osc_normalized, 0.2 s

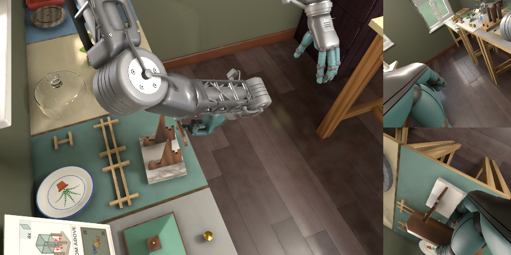R 241 -260 178, -83 -55 -4, 0 9 -100, 21, tips 15 23 124, 15 72 125, 6 45 63, -10 43 56. L 516 19 268, 0 -10 -100, -72 69 -7, 96, tips 15 12 123, 21 -106 124, 4 -106 125, -13 -107 122. Base. Camera 481 -668 837, -25 51 -82, 90 43 -1

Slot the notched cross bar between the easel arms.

[-0.033, -0.036, -0.165, -0.108, -0.002, -0.067, 0.88, 0.000, 0.000, 0.000, 0.000, 0.000, 0.000, 0.000, 0.000, 0.000, 0.000, 0.000, 0.000, 0.000, 0.000, 0.000, 0.000, 0.000, 0.000, -1.00, 0.000, 0.000, 0.000, 0.000, 0.000, 0.000, 0.000, 0.000, 0.000, 0.000, 0.000, 0.000, 0.000, 0.000, 0.000]
